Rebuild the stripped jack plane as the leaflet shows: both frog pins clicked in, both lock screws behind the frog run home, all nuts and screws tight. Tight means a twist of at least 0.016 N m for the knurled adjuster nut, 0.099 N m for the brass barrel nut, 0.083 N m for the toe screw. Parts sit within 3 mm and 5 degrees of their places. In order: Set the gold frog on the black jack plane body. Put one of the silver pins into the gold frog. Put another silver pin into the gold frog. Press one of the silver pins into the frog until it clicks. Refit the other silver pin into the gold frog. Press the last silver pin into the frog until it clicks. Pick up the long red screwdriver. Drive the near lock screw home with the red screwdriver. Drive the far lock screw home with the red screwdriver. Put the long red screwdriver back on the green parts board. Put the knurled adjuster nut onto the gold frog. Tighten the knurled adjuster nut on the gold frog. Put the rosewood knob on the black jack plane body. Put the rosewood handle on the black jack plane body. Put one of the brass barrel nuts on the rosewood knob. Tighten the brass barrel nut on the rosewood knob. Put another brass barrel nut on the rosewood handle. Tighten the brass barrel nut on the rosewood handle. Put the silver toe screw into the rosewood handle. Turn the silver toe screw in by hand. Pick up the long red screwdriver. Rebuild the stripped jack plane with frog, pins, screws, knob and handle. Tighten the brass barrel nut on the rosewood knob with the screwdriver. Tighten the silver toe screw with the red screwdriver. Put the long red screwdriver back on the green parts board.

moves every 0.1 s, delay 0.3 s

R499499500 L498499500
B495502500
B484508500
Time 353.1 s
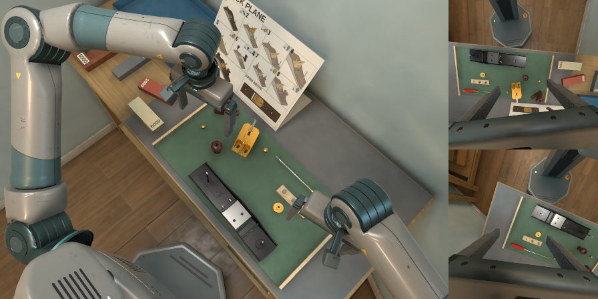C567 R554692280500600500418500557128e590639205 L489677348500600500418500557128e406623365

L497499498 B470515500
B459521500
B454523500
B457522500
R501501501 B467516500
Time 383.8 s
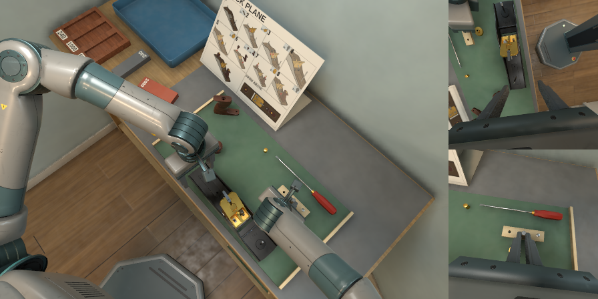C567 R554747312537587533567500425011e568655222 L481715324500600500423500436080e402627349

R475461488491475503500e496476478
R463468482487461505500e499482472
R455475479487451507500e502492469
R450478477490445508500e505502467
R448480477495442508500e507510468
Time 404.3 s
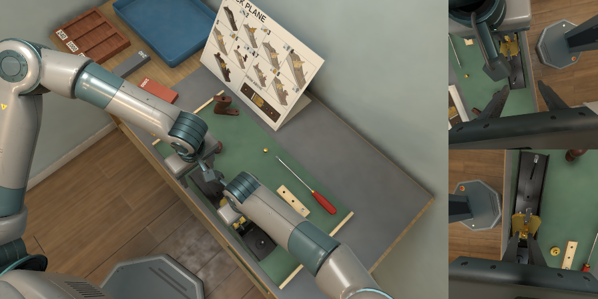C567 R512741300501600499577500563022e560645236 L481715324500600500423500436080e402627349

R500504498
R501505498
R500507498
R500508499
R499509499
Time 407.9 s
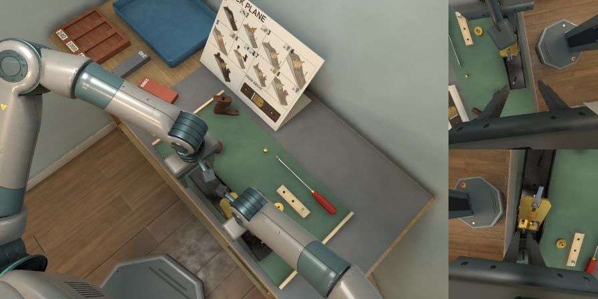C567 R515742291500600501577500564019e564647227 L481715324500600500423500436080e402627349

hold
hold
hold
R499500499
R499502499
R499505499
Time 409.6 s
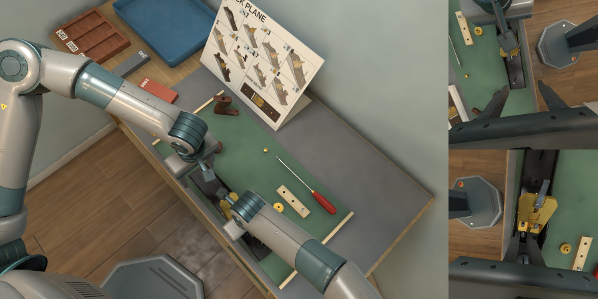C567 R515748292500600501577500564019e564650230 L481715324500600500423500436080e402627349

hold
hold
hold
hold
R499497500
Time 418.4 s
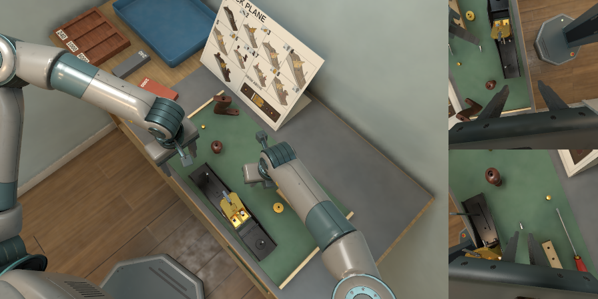C567 R526740326490599511599509508025e560651240 L469715332500600500423500436080e388628353

R500500498499552521500
R500500498499551523500e509503477
R500500498497550524500
R499500498496549526500
R499500499495548527500
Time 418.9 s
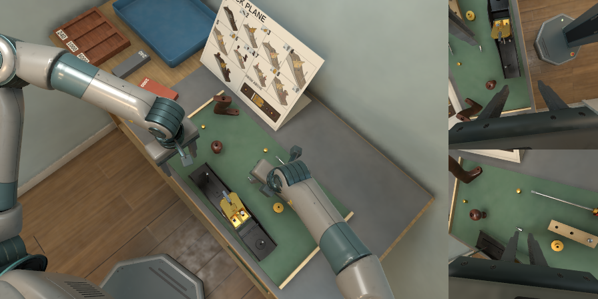C567 R526740325478594526572533439025e565651230 L469715332500600500423500436080e388628354

R499500499494548528500
R499500499493547530500e509515480
R499499499492546531500
R499499500492544533500
R498500500491542533500
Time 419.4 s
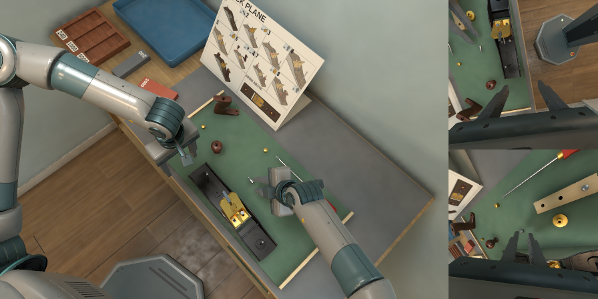C567 R526741325468586540500542409025e568653221 L469715332500600500423500436080e388628354

R498502501491538531500
R497504501492531527500
R496507504495520518500
R495509505
R495507505
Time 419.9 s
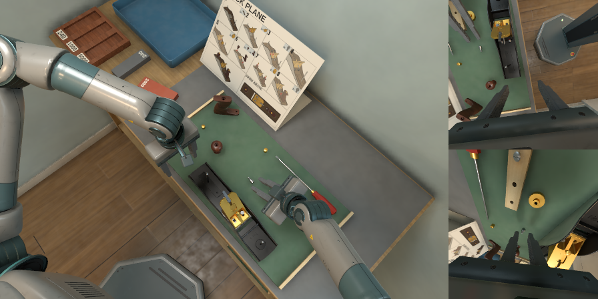C567 R526741325460575553432515428025e571657213 L469715332500600500423500436080e388628354

hold
hold
hold
hold
hold
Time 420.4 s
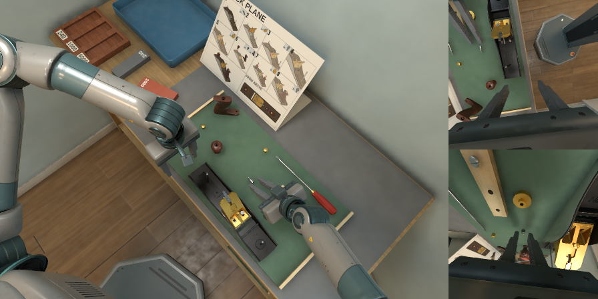C567 R525744327458571557419500441025e571659214 L469715332500600500423500436080e388628354

hold
R498499500
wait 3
R498500501
R496502503
R495505505
R493507507
R493508507
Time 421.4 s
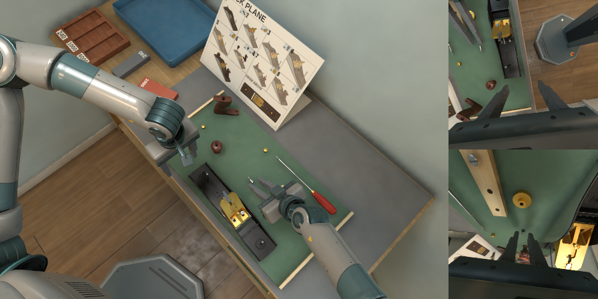C567 R525744327458571557419500441025e571659214 L469715332500600500423500436080e388628354

R494507507
R496505505
R497503503
hold
R498500500
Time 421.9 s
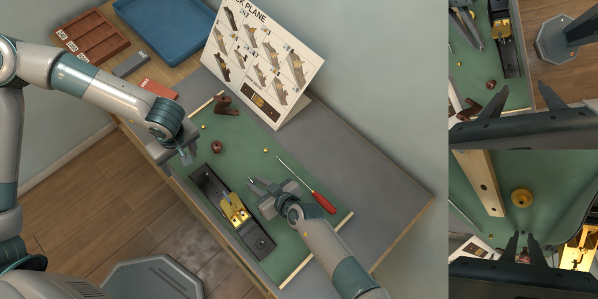C567 R523748330458571557419500441025e571660218 L469715332500600500423500436080e388628354

hold
R498499500500500500475
hold
hold
R499499499
hold
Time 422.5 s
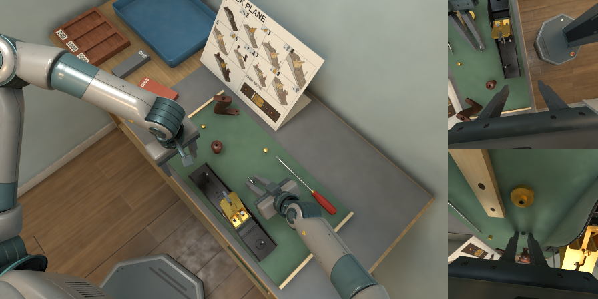C567 R522748331458571557419500441013e570660220 L469715332500600500423500436080e388628353

hold
hold
R499487500
R500475500499501500500
R504461500494501498500
R508457499487501494500
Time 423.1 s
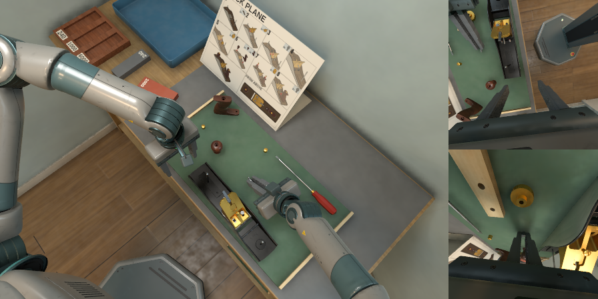C567 R522748331458571557419500441011e570660220 L469715332500600500423500436080e388628354

R514468497473502488500e469444538
R520482494459504482500e452440567
R525493492450505477500
R529495491446507473500
R531494490446507471500
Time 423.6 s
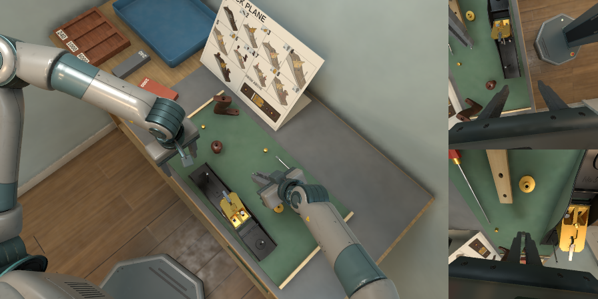C567 R526735330465583544418495443011e566647222 L469714332500600500423500436080e388628353

R531491491447507469500
R528491491451506470500e428543601
R524491493454505471500e441570588
R519499494462504475500e457581568
R515513495471502481500e466579551
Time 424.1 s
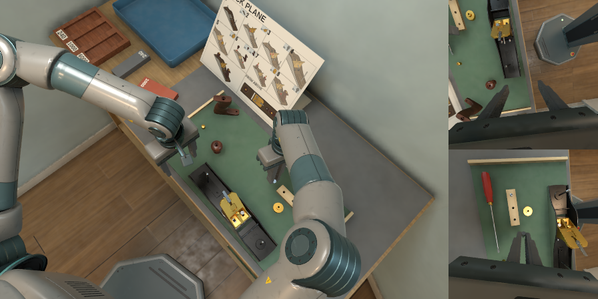C567 R539734327501597474410489458011e538634260 L469715332500600500423500436080e389628354

R509523495482501487500e477564535
R505525496e488546520
R502518497e496528509
R501510497499500499500
hold
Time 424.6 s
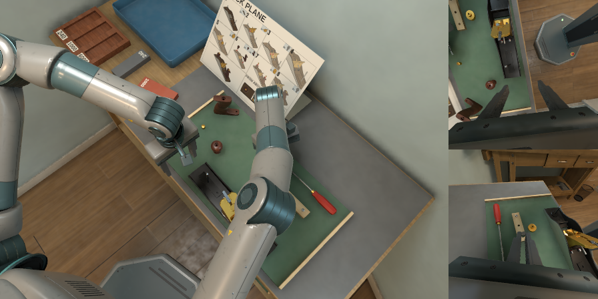C567 R546737325523572435406499465011e520660287 L469715333500600500423500436080e388628353

hold
hold
hold
hold
hold
R500499497
